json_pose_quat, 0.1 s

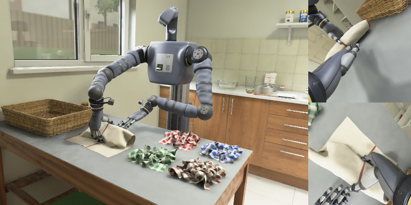R 555 -60 51, -69 1 -73, 73 0 -69, 93, tips 17 -7 124, 20 103 125, 4 99 125, -13 97 121, -28 97 106. L 376 -43 11, 16 -6 -99, -93 34 -17, 30, tips 56 -103 74, 27 -143 97, 5 -153 102, -17 -142 101, -40 -122 85. Base. Camera 1383 786 463, -81 -55 -21, -56 82 4
{"right": {"position": [0.555, -0.060, 0.051], "rotation": [0.264, -0.658, -0.656, 0.259], "gripper": 0.093, "thumb": [0.017, -0.007, 0.124], "index": [0.020, 0.103, 0.125], "middle": [0.004, 0.099, 0.125], "ring": [-0.013, 0.097, 0.121], "little": [-0.028, 0.097, 0.106]}, "left": {"position": [0.376, -0.043, 0.011], "rotation": [0.050, -0.571, 0.817, -0.070], "gripper": 0.030, "thumb": [0.056, -0.103, 0.074], "index": [0.027, -0.143, 0.097], "middle": [0.005, -0.153, 0.102], "ring": [-0.017, -0.142, 0.101], "little": [-0.040, -0.122, 0.085]}, "base": [0.000, 0.000, 0.000]}

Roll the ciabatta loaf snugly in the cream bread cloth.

{"right": {"position": [0.553, -0.061, 0.049], "rotation": [0.267, -0.657, -0.653, 0.264], "gripper": 0.078, "thumb": [0.015, 0.010, 0.127], "index": [0.020, 0.097, 0.127], "middle": [0.004, 0.091, 0.126], "ring": [-0.012, 0.094, 0.122], "little": [-0.028, 0.100, 0.104]}, "left": {"position": [0.388, -0.050, 0.007], "rotation": [0.049, -0.570, 0.817, -0.071], "thumb": [0.056, -0.104, 0.074], "middle": [0.004, -0.153, 0.102], "ring": [-0.018, -0.145, 0.097], "little": [-0.040, -0.122, 0.086]}}
